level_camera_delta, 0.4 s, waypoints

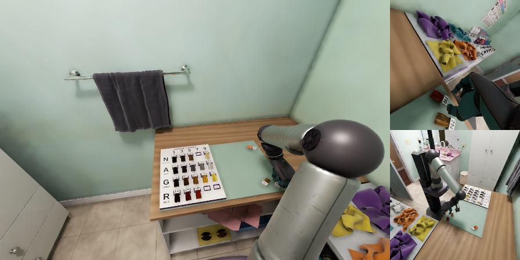R 374 587 392, 0 100 0, 61 0 -79, 16, tips 15 25 124, 15 69 125, 6 43 74, -10 40 66, -22 39 59. Base. Camera 639, 0 61 80, 100 0 0

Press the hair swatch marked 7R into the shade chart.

R501507503500500500499t500501500i500500500m500500500r500500500l500500500
